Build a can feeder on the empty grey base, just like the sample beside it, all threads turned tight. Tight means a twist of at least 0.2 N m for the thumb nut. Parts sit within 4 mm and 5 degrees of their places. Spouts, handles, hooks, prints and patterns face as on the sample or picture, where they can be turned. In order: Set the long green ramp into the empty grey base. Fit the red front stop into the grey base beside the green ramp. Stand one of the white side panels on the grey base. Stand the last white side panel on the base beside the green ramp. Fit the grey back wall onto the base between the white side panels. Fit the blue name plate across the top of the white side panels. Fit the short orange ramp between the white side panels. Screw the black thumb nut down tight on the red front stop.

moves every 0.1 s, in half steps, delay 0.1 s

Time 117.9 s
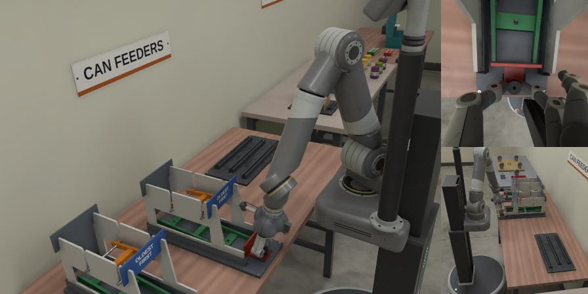C528 R520730500486597518554492584024t500475675i530595676m500522678r470605672e574578513

R471500499493498505500t500499500m500501500r500503498e501502494
R485500495t500497500m500501500e507500493
R512500488e516498489
R525498481498500500500t500498500e519496484
R524500477e519496482
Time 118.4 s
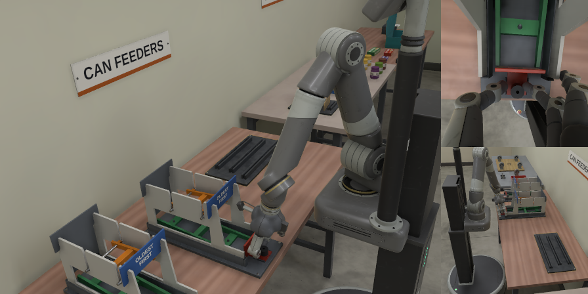C528 R518730499483597515554496584031t500474675i530596676m500528679r470603673e575578511

R517500472m500494498e515500481
R515500471m500493498e515500481
R523500506m500491498e523496494
R531500547m500492498e530490511
R514498544i500508496m500499500r500509494e516492509
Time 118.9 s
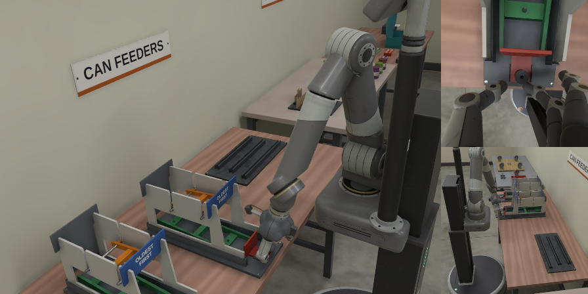C528 R524731495483597515554496584028t500473675i530596676m500525678r470603673e580578507

R485500517t500499501i500518490m500503501r500515489e494500499
R467502510i500515491r500514490
R466500517t500503500i500510494
R476500525t500505499
R478502524m500501500
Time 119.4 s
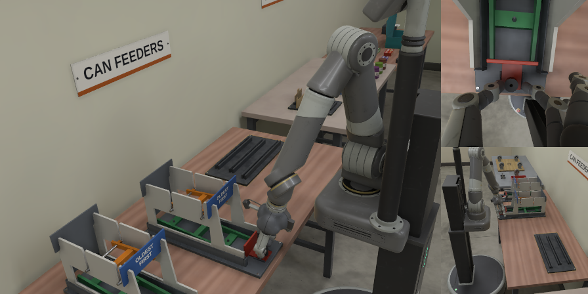C528 R521730501483598514553497585034t500468677i530612666m500525678r470615665e580577508

R478502500t500508498
R481502473
R498500468t500503499i500502498r500502498
R518500478t500499500i500506495r500505496
R527498483t500498501i500507495
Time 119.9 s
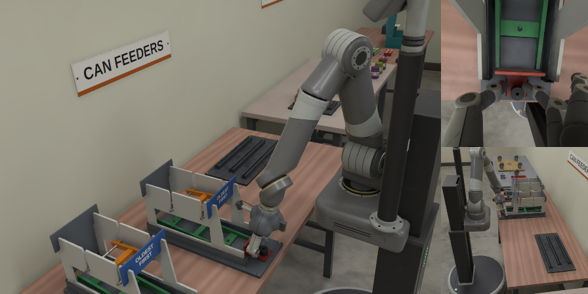C528 R517731500484598515554496584029t500475675i530615665m500527678r470617664e577579506

R524500477e518498486
R519500472m500495499r500503497
R515500473t500499500
R522500508m500493498
R531500547m500493498r500504497
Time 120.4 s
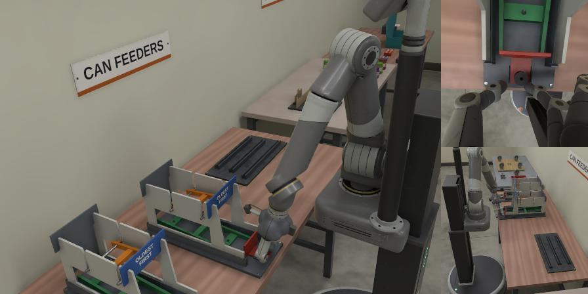C528 R523730494483597515554497584033t500473676i530621660m500529679r470619662e581578503

R514500544i500501499m500499500
R485500519i500502498r500505496
R467500508m500502501
R466500517
R474500525t500504499r500501499
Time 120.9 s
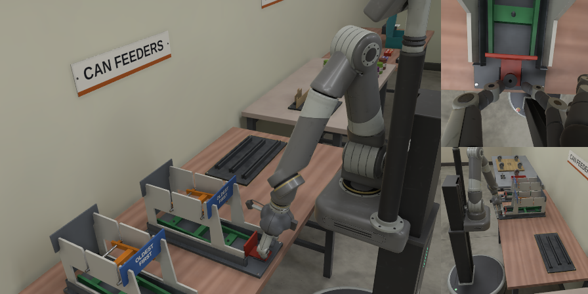C528 R523730500483598514553497585033t500469676i530623659m500525678r470623659e582577507

R478502524t500506499m500501500
R480502500t500508499
R480500471t500507499
R496500466t500503499
R516500479t500499500i500501499r500503497
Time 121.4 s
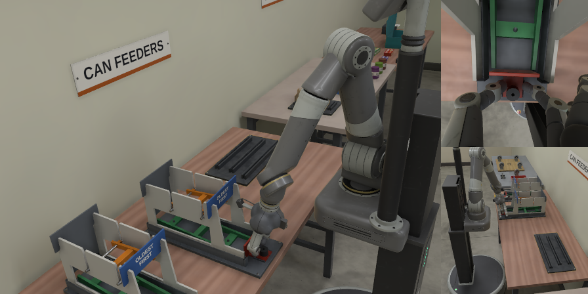C528 R517730501483598514554497584029t500473676i530623658m500526678r470622659e578579506

R526498485
R526500477m500496499
R519502470m500495498
R515500473t500499500m500493498
R524498508m500492498
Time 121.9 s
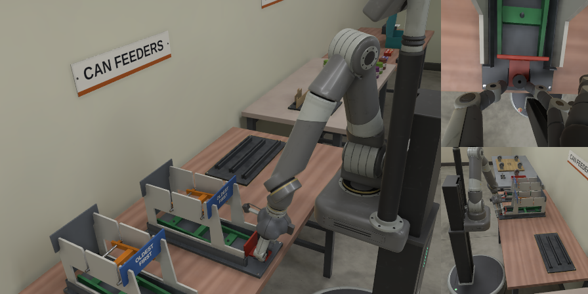C528 R522731495483597515554496584035t500473676i530624657m500531679r470622660e581578503

R531498547
R513500546m500499500r500504496
R483500519m500502501
R469502508
R466502517
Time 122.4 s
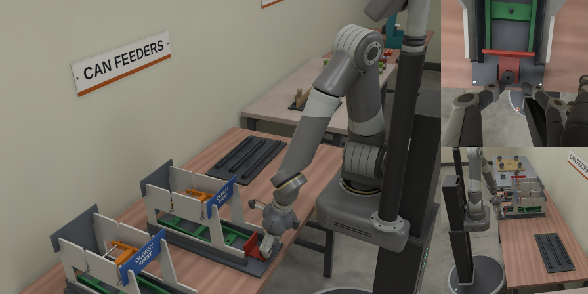C528 R525730500483598514553497585032t500469676i530624657m500524678r470622660e583577507

R474500525t500504499
R478502524t500506499
R480502500t500507499
R480500471t500507499
R496500466t500503500r500503497
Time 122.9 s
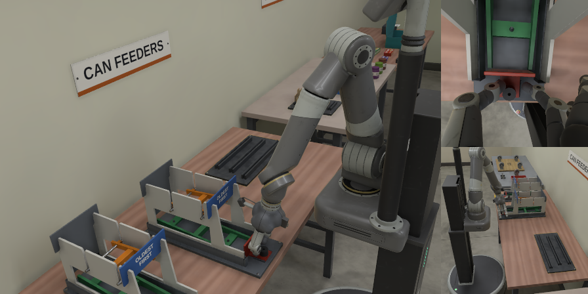C528 R518730503483598514554497584031t500471676i530624657m500525678r470622660e578578507

R518500478t500499500
R527498483
R524500477
R517502472m500495498r500503497
R512500469m500493498
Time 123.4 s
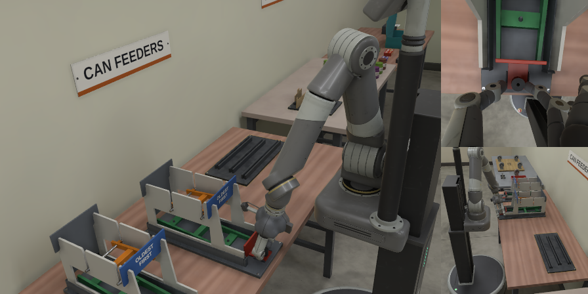C528 R521730497483597515554497584035t500472676i530624657m500531679r470621660e580578504

R506500478m500492498
R500500492r500503497
Rm500494499
Rr500503497
R503500504m500496499r500503497
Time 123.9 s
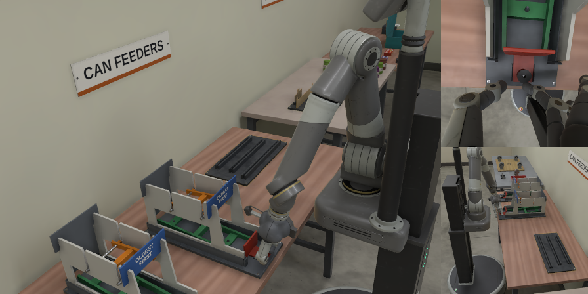C528 R523730493483598515554497584030t500472676i530624657m500526678r470619662e581578502

R515500528r500503497
R528500554r500507494
R512500544m500501500
R485500517m500503501r500508493
R469502510r500503497
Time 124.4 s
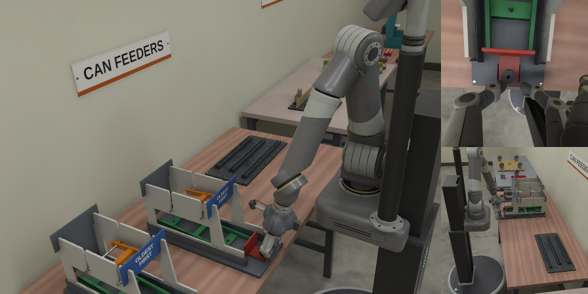C528 R527730500483598514553497585029t500470676i530624657m500522677r470622660e583577507

R468502516m500503501
R474502523t500504499
R478502524t500506499m500501500
R478502500t500507499
R480500471
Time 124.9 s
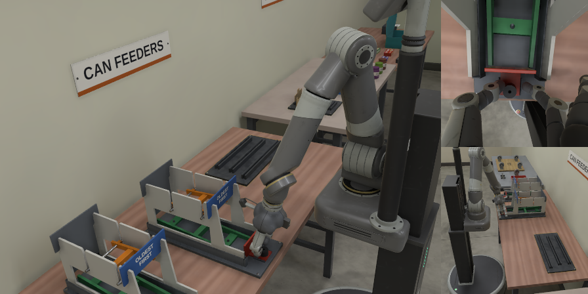C528 R519731504483598514554497584034t500469676i530624657m500526678r470625657e579578507

R498500468t500502499
R518500478t500499500
R525498483
R524498477m500496499
R519500472m500495499
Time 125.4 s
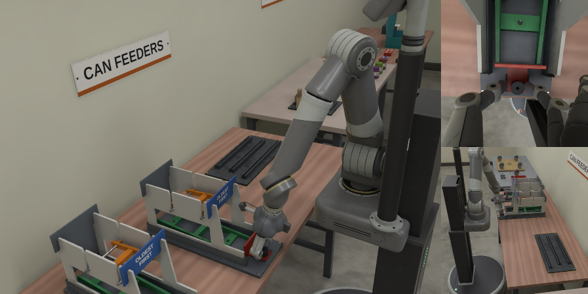C528 R520731498483598515554497584034t500473676i530624657m500530679r470625657e580578504

R512500469m500493498
R506500478m500492498
Rm500492498
hold
hold
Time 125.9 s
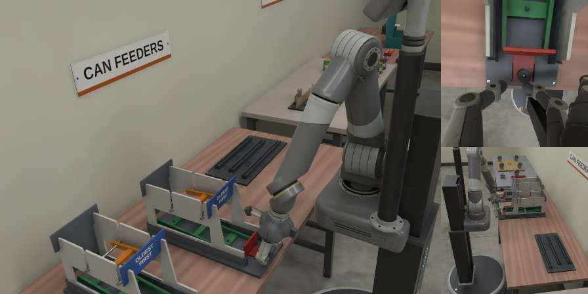C528 R523731492483597515554497584030t500473676i530624657m500526678r470625657e581578502

R518500531
R529500558
R510498545m500501500
R483500517m500503501
R467502510
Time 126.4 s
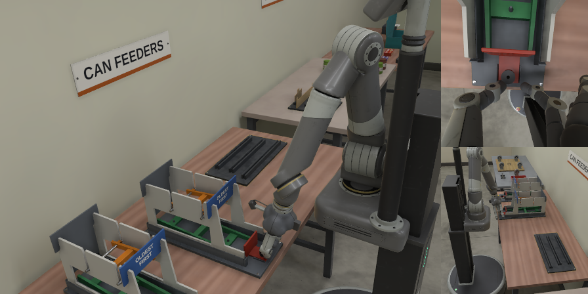C528 R526731500483598514553497585029t500470676i530624657m500523677r470625657e583577507

R468500516
R476500523t500504499
R478502523t500506498m500501500
R479502498t500507498
R482500469t500506499
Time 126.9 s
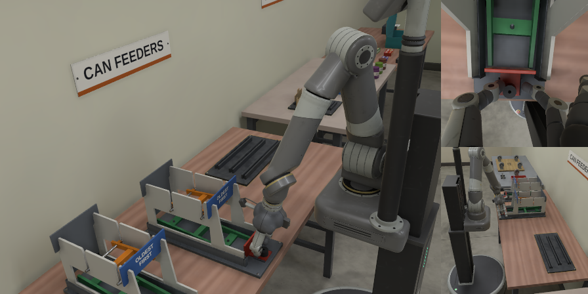C528 R519731504483598514554497584033t500469676i530624657m500525678r470625657e579578506

R498500468t500502500
R519500480t500499500
R527498483
R524498477m500496499
R517500470
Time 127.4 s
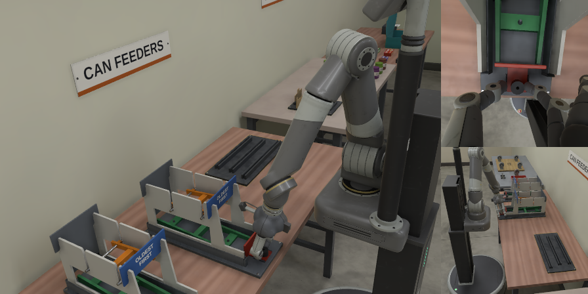C528 R519731499483598515554497584033t500473675i530624657m500529679r470625657e580578504

R516500475m500493499
R525500512m500492498
R530500549m500493498
R510500543m500499500
R483500516t500500501m500502501
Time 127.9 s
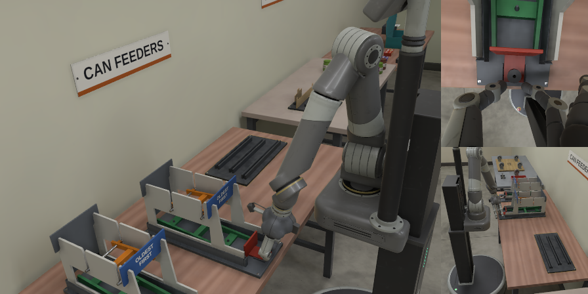C528 R526731499483597514554497584028t500472675i530624657m500524677r470625657e583577505

R469500508t500502500
R468500516t500503500
R474502525t500504499m500501500
R478502523t500506499
R479502498t500507499
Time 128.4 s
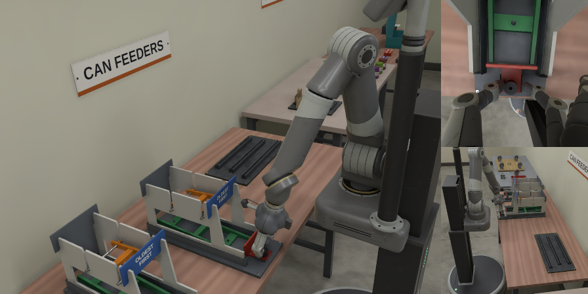C528 R520730503483598514553497585034t500468677i530624657m500525678r470625657e580578506

R480500471t500506499
R498500468t500502499
R519500480t500499500
R527498483
R524500475
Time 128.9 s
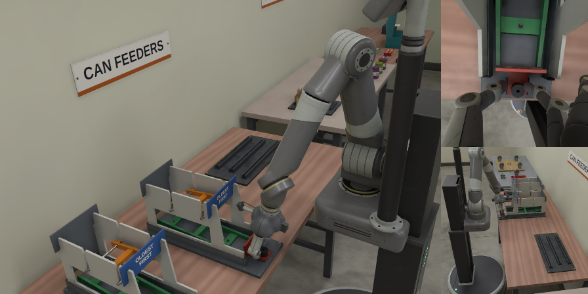C528 R518731499484598515554496584032t500474676i530624657m500529679r470625657e579579504

R519500470m500495499
R516500475t500499500m500493498
R525500512m500492498
R530500549m500493498
R510498543m500499500
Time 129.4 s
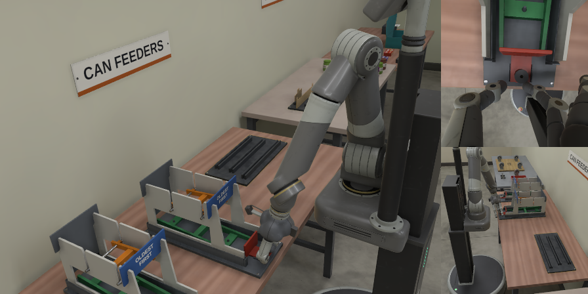C528 R524731495483597515554496584030t500472676i530624657m500525678r470625657e582578503

R483498517m500502501
R469500508
R465500517t500503499
R472500526t500504499m500501500
R476502523t500506499
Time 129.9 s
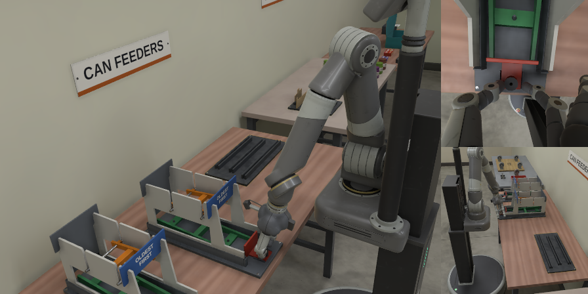C528 R522730501483598514553497585034t500468677i530624657m500525678r470625657e581578506

R477502498t500508499
R480500471t500507499
R498500468t500502500
R519500480t500499500
R527500483t500498500
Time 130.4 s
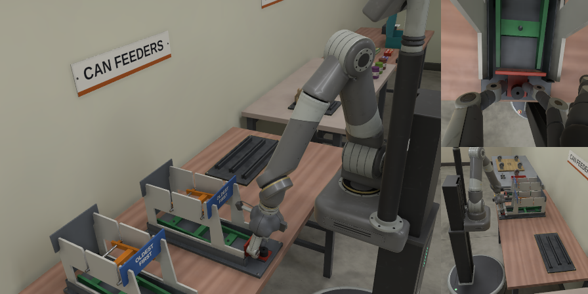C528 R517731499484598515554496584031t500474676i530624657m500528679r470625657e578579504

R524498475
R519500470m500495499
R513500473m500493498
R512500500500496500500m500492498
R509500529500490500500m500493498
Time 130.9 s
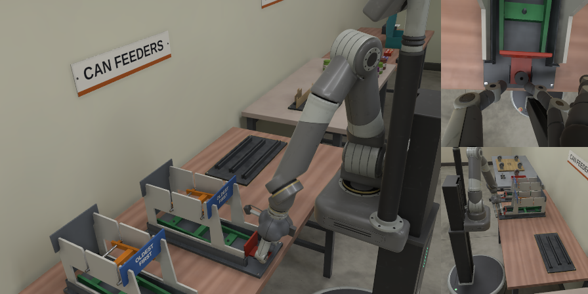C528 R523731494483597515554497584034t500472676i530624657m500529679r470625657e582578502

R498498535498482500500m500495499
R488498523498472500500m500501500
R484500511500468500500m500503501
R487502508500472500500
R493500505500484500500m500502501
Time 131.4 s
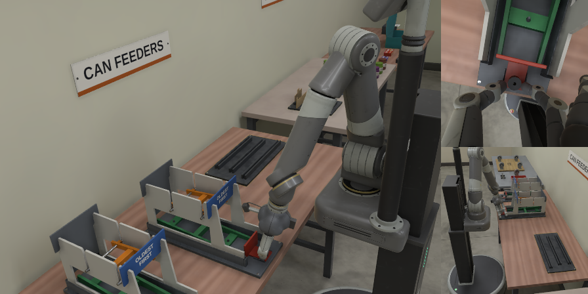C528 R522731499480598510535497593029t500472676i530624657m500524677r470625657e581577507

R498498500500494500500
hold
R500500500
Rt500504500m500495500
Rt500505500
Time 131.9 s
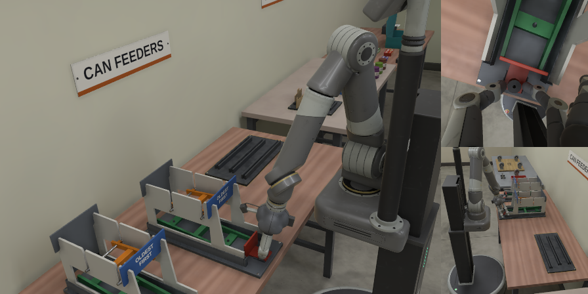C528 R521731500480598509528497596031t500472676i530624657m500526678r470625657e581577509

Rt500505500m500494500
Rt500504499m500493498r500499501
Rt500513495i500495505m500479491r500494505
Rt500521491i500493506m500467484r500493506
R500500500500502500500t500524490i500493506m500464482r500492506
R502500500500512500500t500524490i500492506m500464482r500492506
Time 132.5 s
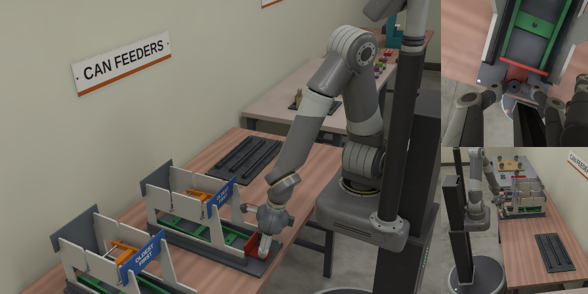C528 R521731500480598509528497596022t500476675i530619662m500521678r470619661e581577508

R502498500500524500500i500492506r500492506
R500498500500530500500i500492506r500492505
R500500500500532500500i500492505r500492505
R500498500500532500500i500493505r500492505
R500498500502530500500i500494503r500492505
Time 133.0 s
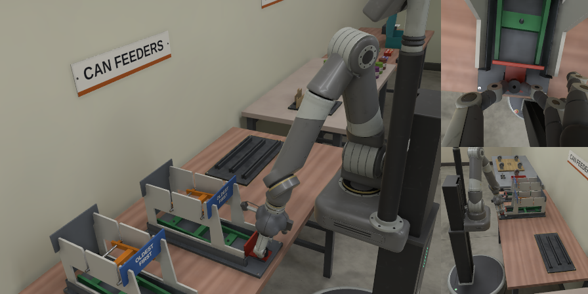C528 R521731500482598513550497586022t500476675i530607670m500521678r470607670e581578505

R500500500500530500500r500492505
R502500500500532500500i500499500r500493504
R502498500500532500500i500496502
R500500500500532500500i500495503r500498501
R500500500500532500500
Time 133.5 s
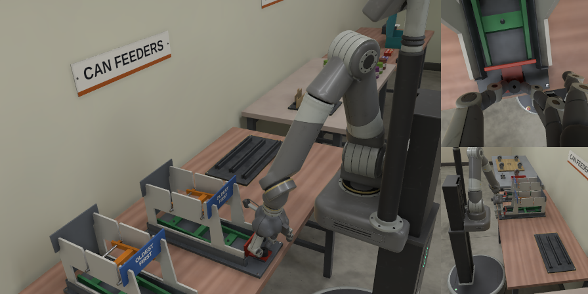C528 R520731500487598518573497569022t500476675i530601674m500521678r470597676e580579501

R502498500500530500500
R502500500500518500500
hold
hold
R500500500500500500500
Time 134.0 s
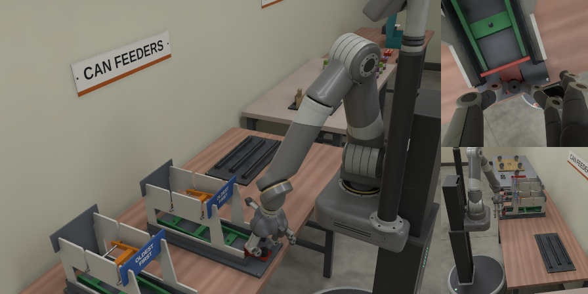C528 R520731500490597520583497556022t500476675i530598676m500521678r470597676e579580498

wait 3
Rt500515495m500477491
Rt500503499m500496499
Rt500499500m500501500
Rt500497500m500502500
Rt500497500m500502500
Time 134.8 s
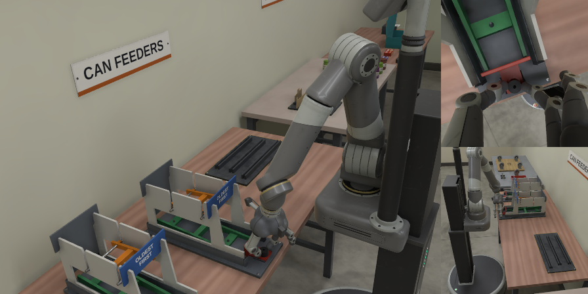C528 R520731500490597520582497557026t500474676i530598676m500524678r470597676e579580498

Rt500495500i500505497m500505500r500505497
Rt500495500i500515491r500515491
Rt500497500i500516490r500520487
Rt500499500i500515490r500516489
Ri500512490r500513490
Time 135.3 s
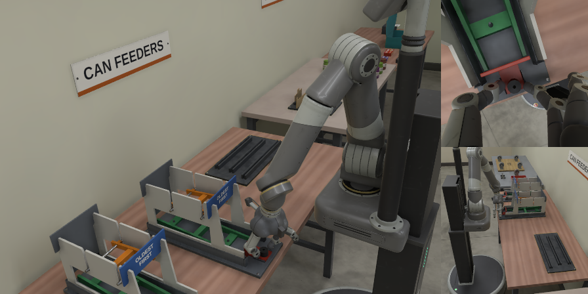C528 R520731500490597520583497556037t500469676i530612667m500529678r470613666e579580498

Ri500509492r500509493
Ri500506494
Ri500504497
Rr500501499
hold
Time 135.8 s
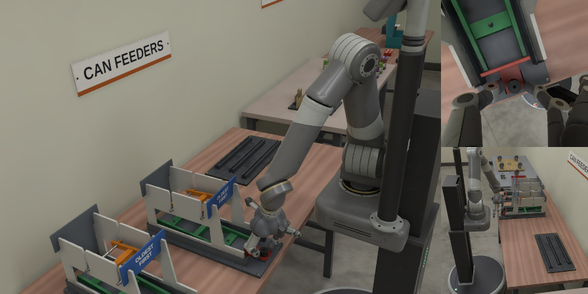C528 R520731500490597520583497556037t500469676i530625657m500529678r470624657e579580498

R502498500t500494500m500506500
R502494500500502500500t500485500m500515500
R502486500t500479500m500520500
R502470502t500484500
R505454503500496498500
